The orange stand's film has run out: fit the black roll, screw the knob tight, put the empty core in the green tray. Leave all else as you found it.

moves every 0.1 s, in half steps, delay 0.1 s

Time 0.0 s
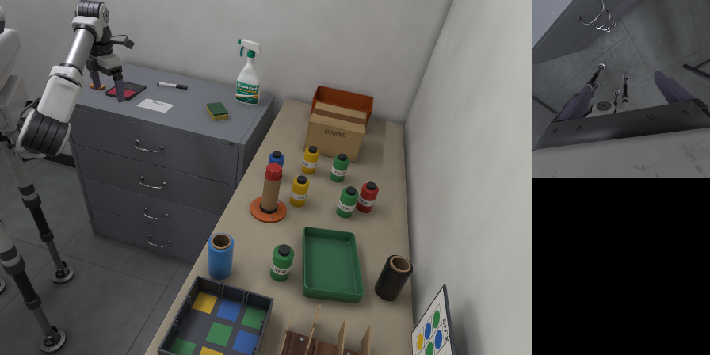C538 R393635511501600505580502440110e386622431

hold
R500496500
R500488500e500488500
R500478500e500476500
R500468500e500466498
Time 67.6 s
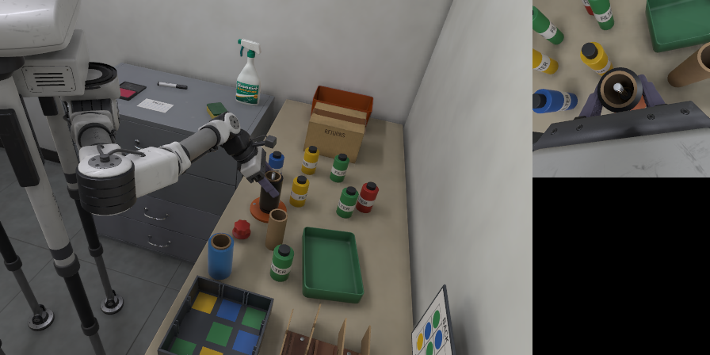C538 R525664451566575498496500400058e442607374

R500504500500500502500
hold
hold
hold
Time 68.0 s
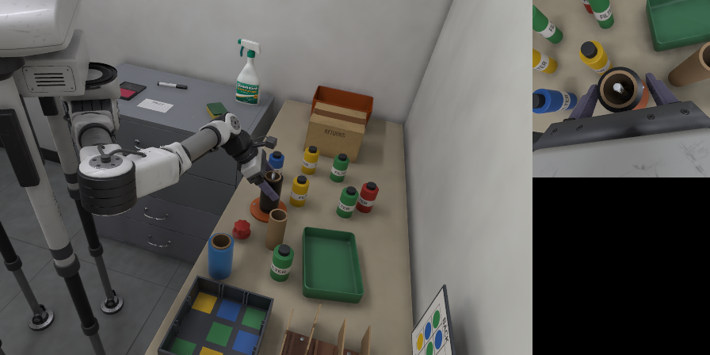C538 R525664451566576498496500400082e443607374

hold
R496486499
R490468500499500504500
R482442502500500508500
R476422501500500512500
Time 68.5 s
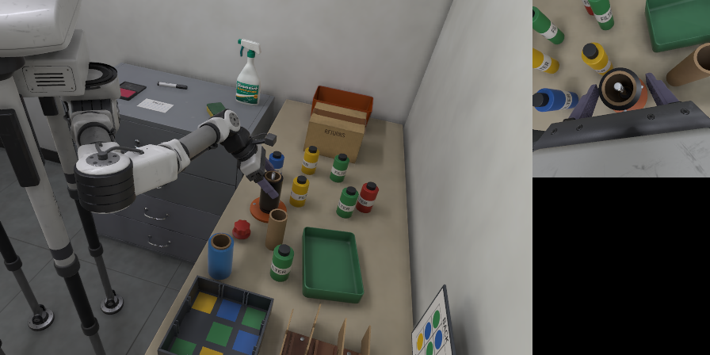C538 R524661451565576497496500400082e442605374

R470418492502500518500
R468430482501500522486
R468460466500500529500
R467488450501502535500
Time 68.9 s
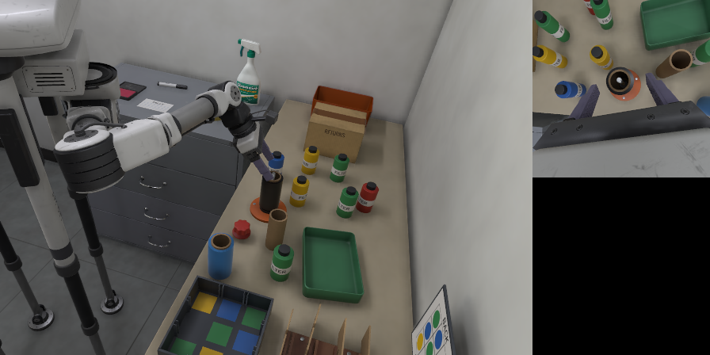C538 R518645449555583498497500400082e436595375

R465504440502502540500
R465508438502500540500
R465512438502500540500
R467518437502500538500
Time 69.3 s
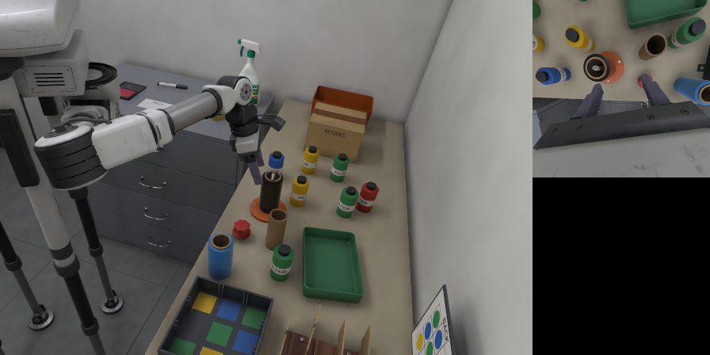C538 R510644437530595499497500400068e430594373

R470540443501502535500
R474562452500502531500
R481582469500500520500
R490588484500500510500
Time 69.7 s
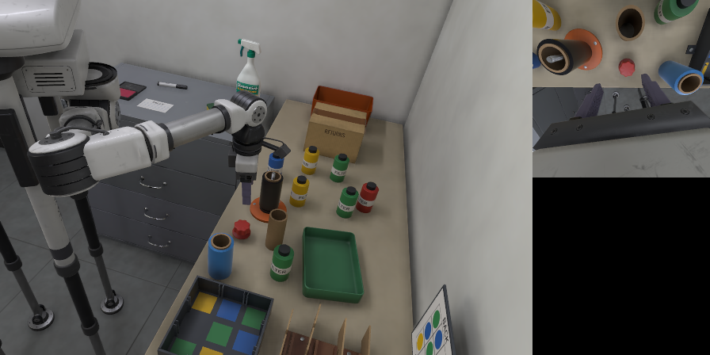C538 R504653425505600500496500400068e429597371

R496572493499500504500
R500546498
R500520500
hold
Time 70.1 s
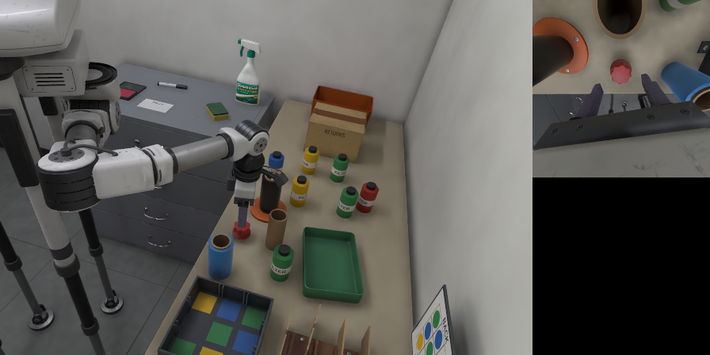C538 R503668423500600500496500400068e430603370

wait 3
R500500500
hold
hold
R500508500500498500500
R500520500
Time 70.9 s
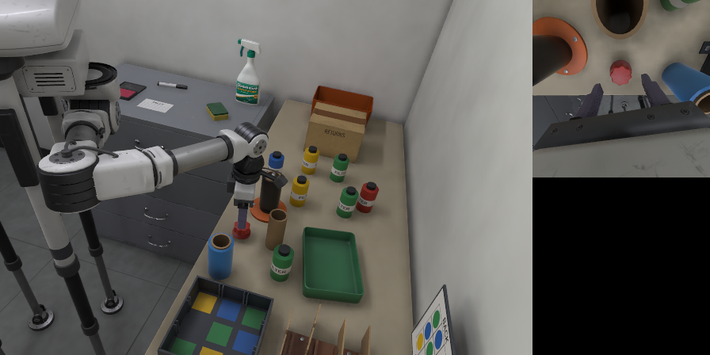C538 R503668423500600500496500400068e430604370

R500532500500496500500
R500538500500496500490
R500540500500496500500
R500538500
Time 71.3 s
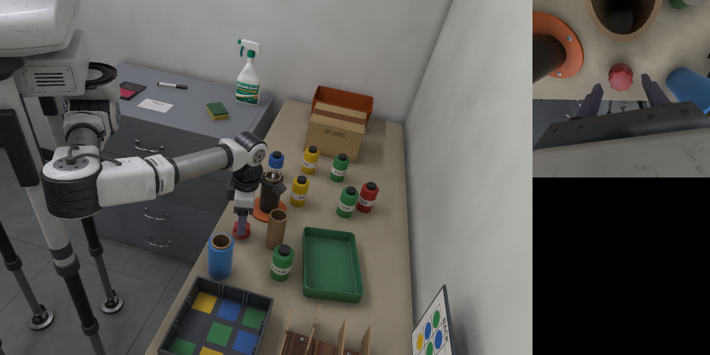C538 R503675423500600500499500400068e430606370

R500530502
R500522500
R500512500
hold
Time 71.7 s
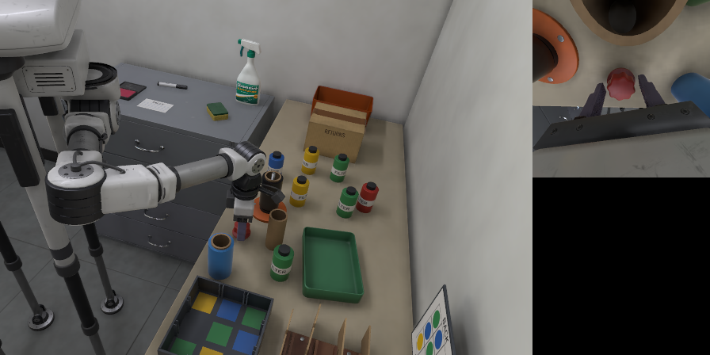C538 R503681423500600500500500400058e431610370

hold
R500500500500500500460
R500500500500500500460
R500500500500500500460
hold
R500500500500500500460
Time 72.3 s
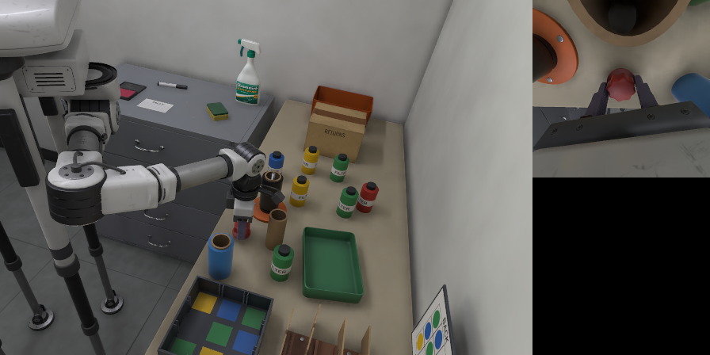C538 R503681423500600500500500400042e431610369

R500500500500500500490
R500500500500500500490
R500500500500500500490
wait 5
R500486500
R500470500
R500442500
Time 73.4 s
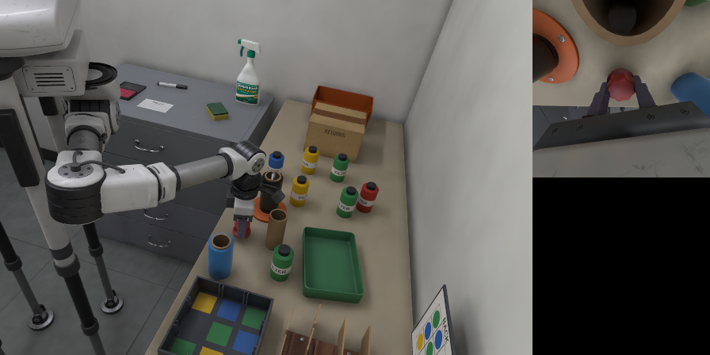C538 R503680423500600500500500400041e431609370

R500418500
R500400502
R500394502500498500500e493456507
R503392504500486500500
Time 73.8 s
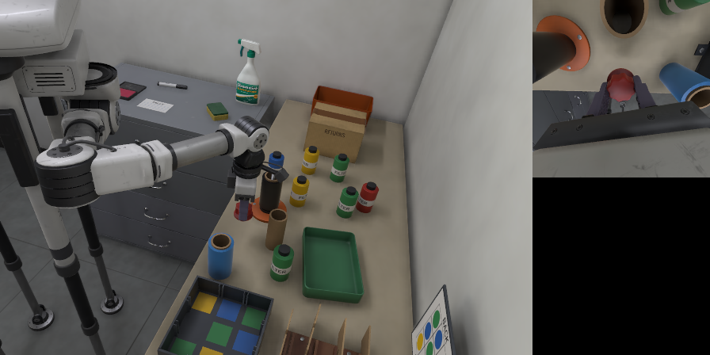C538 R503661424500600500500500400041e430601370

R504398507500472502500
R509418512500448502500
R512440518500428500500
R515466523500412500500
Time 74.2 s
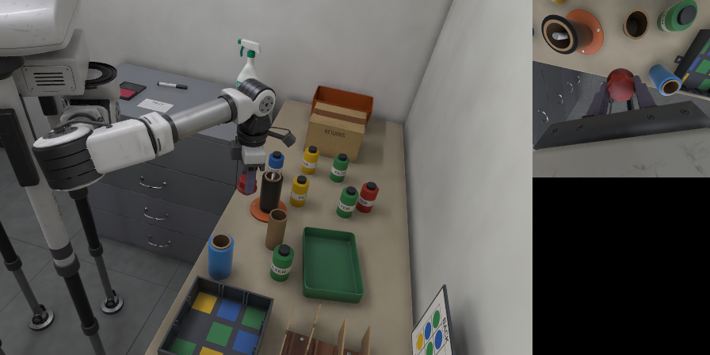C538 R504642425500600500528500404041e430594373

R517486525500404502500
R517498525500400502500e533510510
R517500523500398500500e525498511
R515498523500398500500e526506509
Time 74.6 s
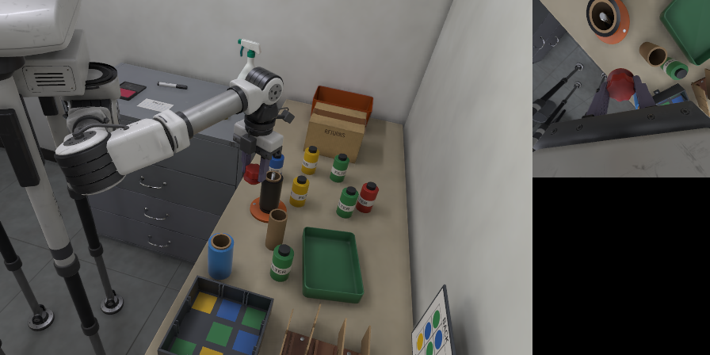C538 R507639430500600500584500445041e438596375

R515500525500400500500e531512510
R517502523500400500500e523494514
R517500523500398500500e523496514
R517498523500398500500e527504513
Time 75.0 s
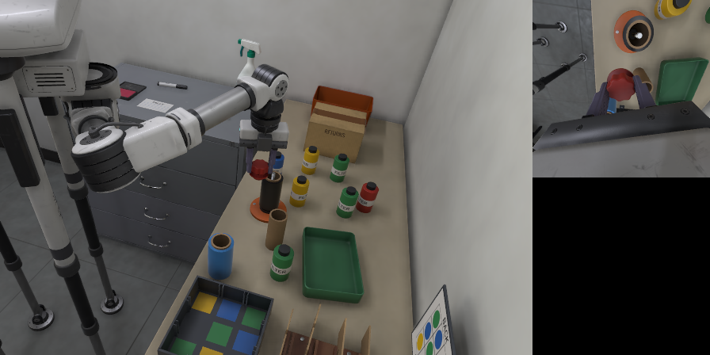C538 R511639435500600500599500516041e443596377

R517500525500400500500e523494514
R515500525500400500500e526496515
R515500523500398500500e530512514
R517500523500398502500e524498516
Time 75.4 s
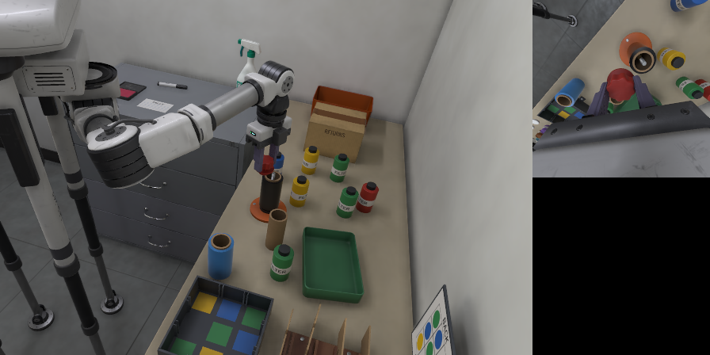C538 R514639441501600500562499579041e448596380

R517500523498400500500e524492517
R515498525498400500500e528506515
R515502523500404500500e530520514
R517508523500422500500
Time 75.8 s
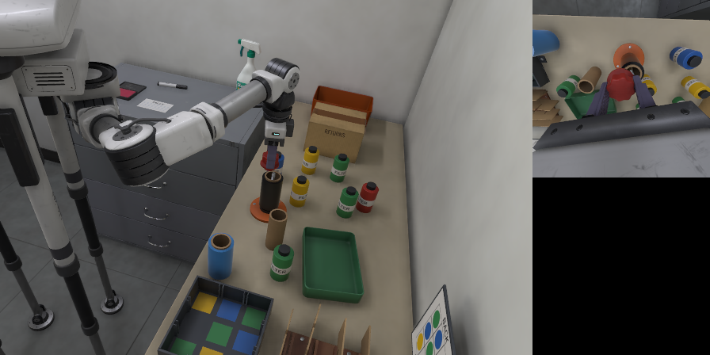C538 R518639446500600500492500600041e454597383

R515516521500442500500
R512522518500466500500
R511524514500484500500
R506516509
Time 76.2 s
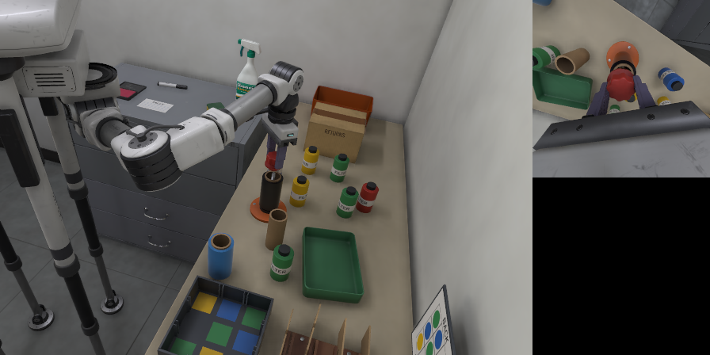C538 R521642450500600500457500590041e459601386

hold
hold
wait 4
R500508500
R502516500
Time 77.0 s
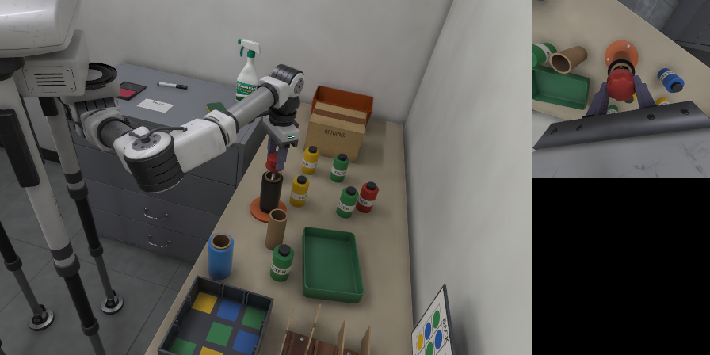C538 R521644451500600500456500590041e460602386

R502518500
R500516500
R500510500
hold
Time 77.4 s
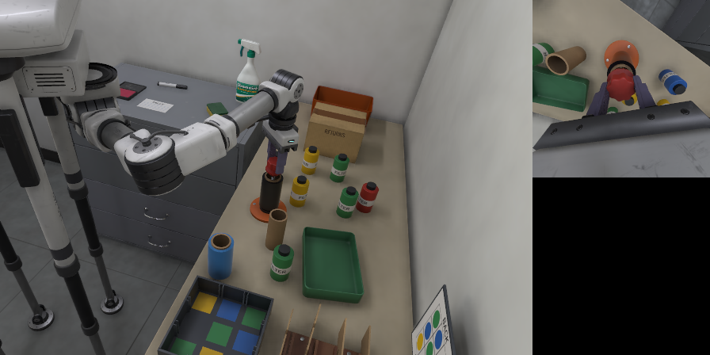C538 R521647451500600500456500590041e460604386

hold
hold
R500506500
R500514500
R500516500
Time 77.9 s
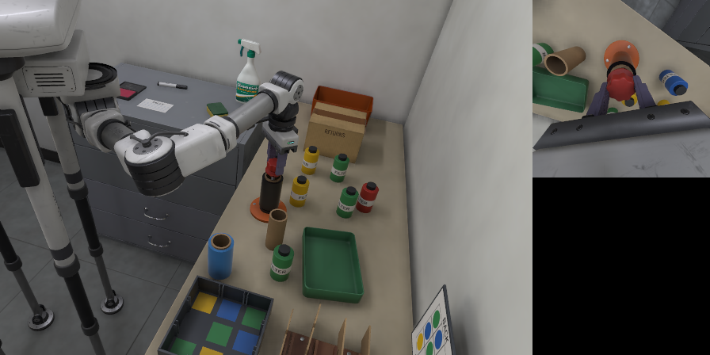C538 R521648451500600500456500590041e460604386

R500514500500504500500
R500508500500526500500
R502504500500554498500
R502504500498582498500
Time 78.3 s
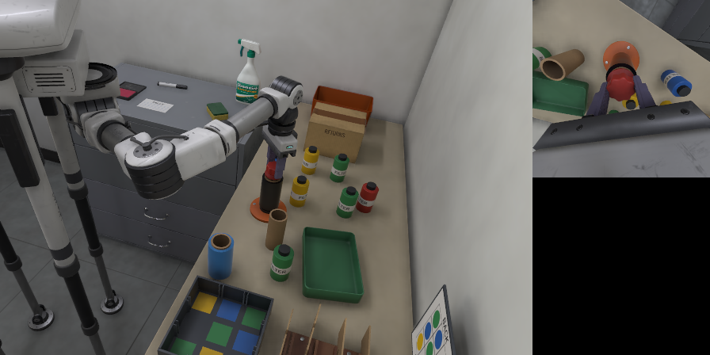C538 R521651451500600501463499593041e460606385

R502504500498602498500
R502504500498612498500
R502504500498614498500
R502504500498616498500
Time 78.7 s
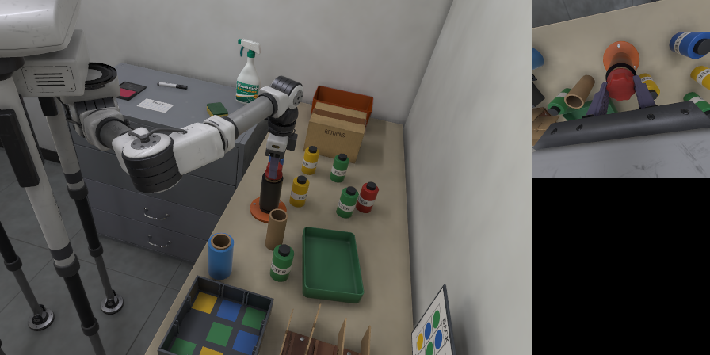C538 R521651451500600501530499595041e459602386

R502504500500616498500
R502504500500614498500
R502504500498614498500
R502504500498614498500
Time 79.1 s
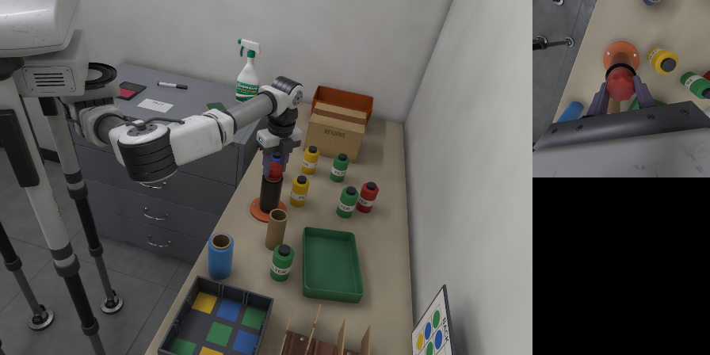C538 R521651451500600501591500542041e458597386

R502502500498614498500
R502502500498614498500e496484503
R502502500498616498500e500498500
R502502500498616498500
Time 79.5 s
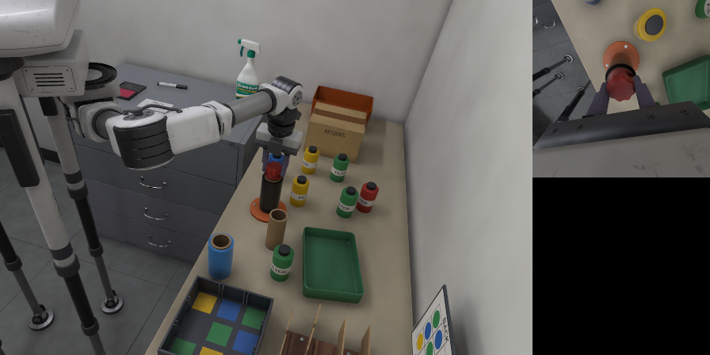C538 R521651451500600501592501462041e457592387

R502502500498614498500e501492504
R502502500498614498500e502500502
R502502500498614498500
R502502500498614498500e502502502
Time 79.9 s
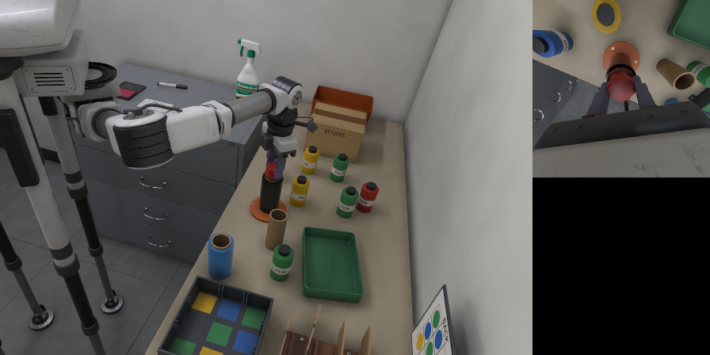C538 R521651451500600501534501406041e457591387

R502502500498614498500
R502502500498614498500e501492504
R502502500498614498500e504506499
R502502500498614498500
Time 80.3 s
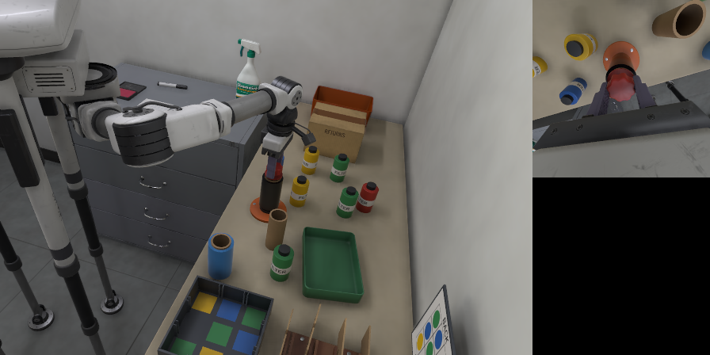C538 R521651451500600501453501412041e456590387

R502502500498614498500e502500502
R502502500498614498500e502504500
R502502498500610498500
R502502498500594498500
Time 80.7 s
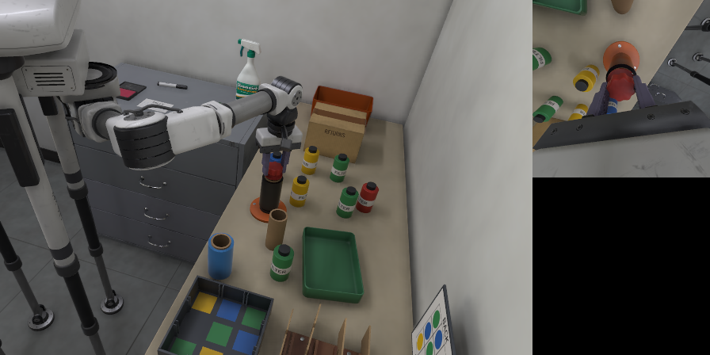C538 R521651451500600501403500475041e457592387

R502502498498572498500
R502502500498540500500
R502502500500514500500
hold
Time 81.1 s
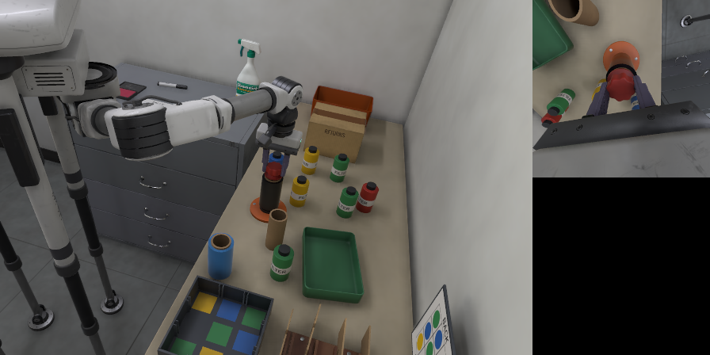C538 R521651451500600501404500528041e456588388

hold
R502502498498500498513
hold
hold
hold
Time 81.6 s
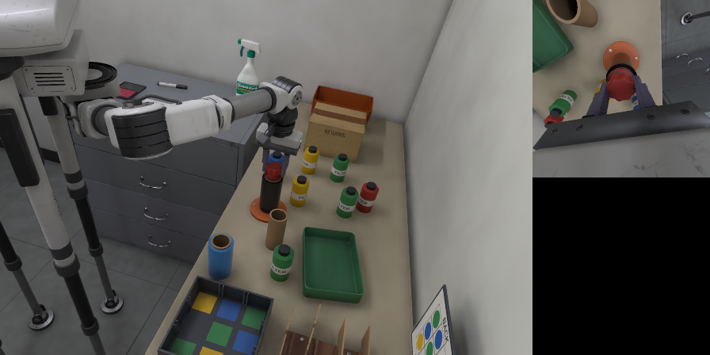C538 R521651451500600500404500529041e456587388

hold
hold
R500498502500484500500
R500500502500456500500
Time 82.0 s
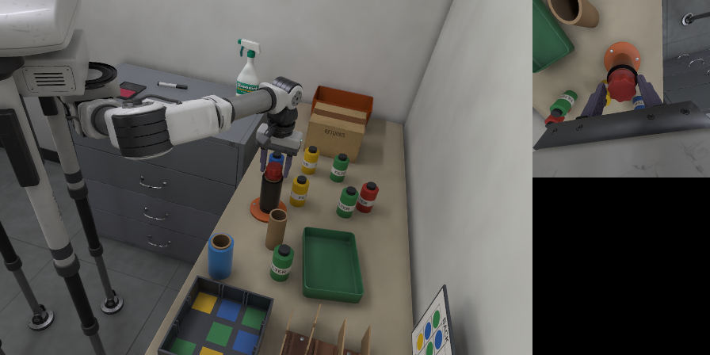C538 R521651451500600500404500528054e456587388

R500500500500428502500
R498500500500404502500e506532491
R500500500500392500500
R500500500500388500500
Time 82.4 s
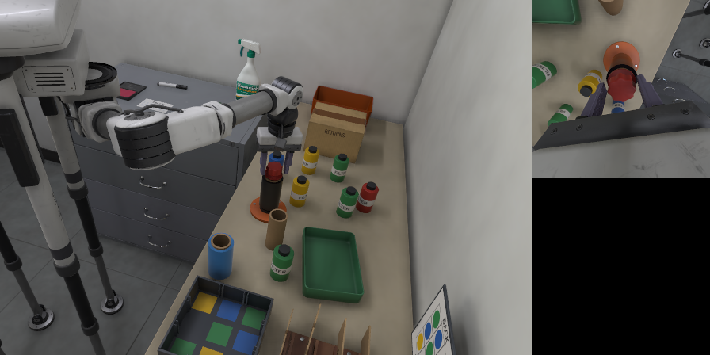C538 R521651451500600500404500471054e457592387

R500500500498388500500
R500500500498386500500
R500500500500386500500
R500500500500388502500e507532496
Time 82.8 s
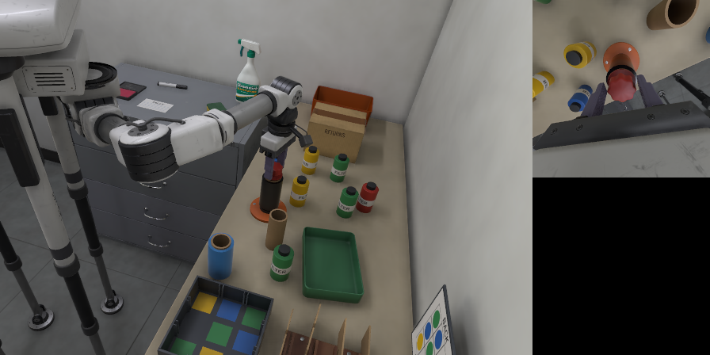C538 R521651451500600500457500410054e458597386

R498500500498388502500
R500502500500386500500
R500500500500386500500
R500500500500388500500
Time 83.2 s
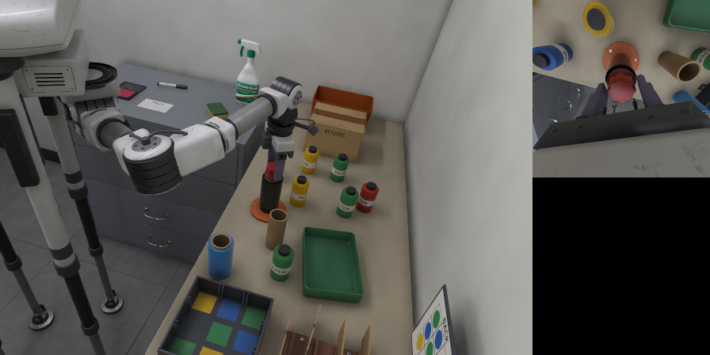C538 R521651451500600500537500407054e460603385

R500500500498388500500
R500502500498386502500e504510501
R500500500500386502500e498490500
R500500500500388502500
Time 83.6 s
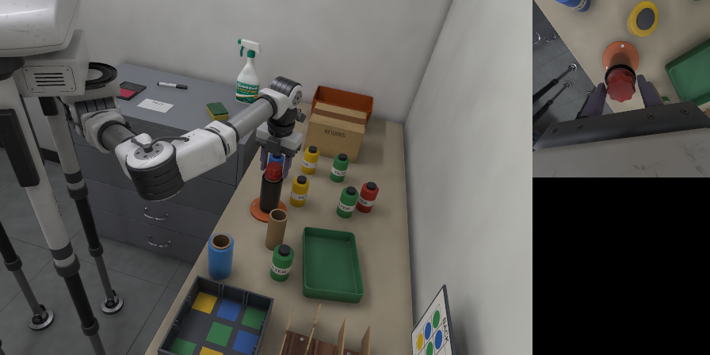C538 R521651451500600500594500465054e461607385

R500498500500388500500
R500500502500386500500
R500500500500386500500e498486502
R498500500498388502500
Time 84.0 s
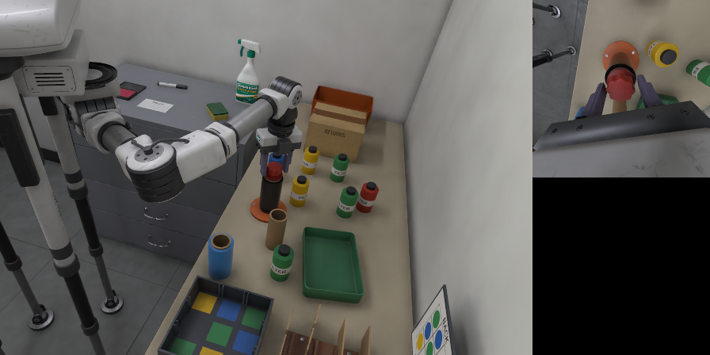C538 R521651451500600500589500545054e461608385

R498500498498388500500
R500502500500386502500
R500500500500386502500e498490500
R500500500500388500500e496482501
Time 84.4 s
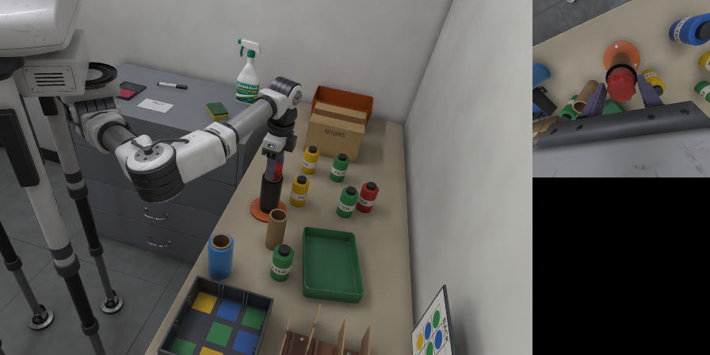C538 R521651451500600500527500596054e461608385

R500500500500398500500
R500500500500414500500
R500500500500440500500
R500500500498472500500
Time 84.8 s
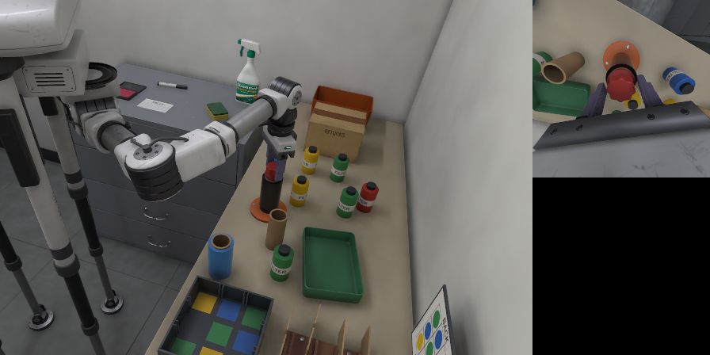C538 R521651451501600500459500591054e460607385

R500500500
R500500500500500500500
R500500500500500500460
R500500500500500500460
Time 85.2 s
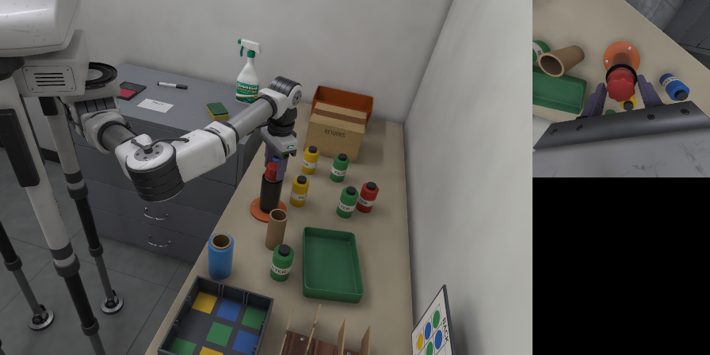C538 R521651451500600500453500588054e461607385

R500500500500500500460
hold
R500500500500500500460
R500500500500500500490
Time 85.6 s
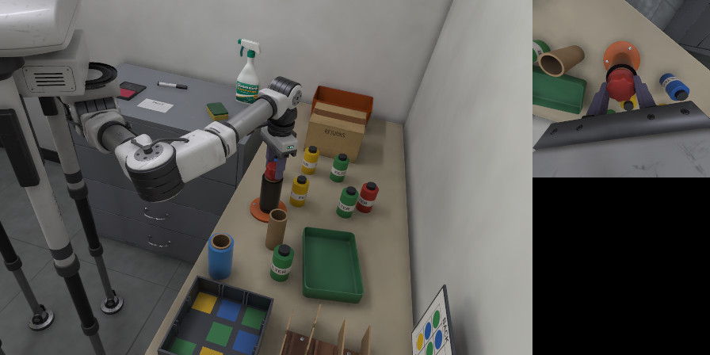C538 R521651451500600500452500588041e461607385

R500500500500518500490
R500500500500548500490
R500500500500578500500
R500500500502598500500
